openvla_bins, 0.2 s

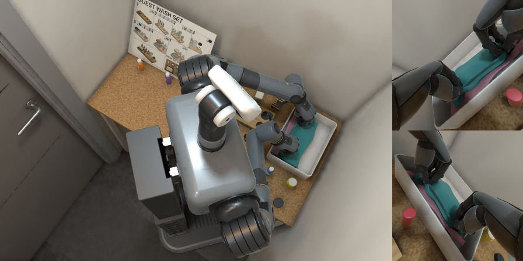R 391 73 1419, 3 37 93, 99 13 -9, 0, tips 10 40 122, 24 51 124, 6 59 127, -13 48 121. L 468 -41 1467, 2 38 93, -76 -59 26, 0, tips 22 -45 122, 25 -59 126, 6 -52 123, -13 -49 121. Base. Camera 1408, 0 -36 -93

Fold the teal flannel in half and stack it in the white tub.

128 128 128 128 128 128 0 125 100 139 130 148 134 128 143 131 126 140 128 128 128 128 128 128 128 0 125 155 139 130 107 134 128 114 131 127 119 128 128 128 128
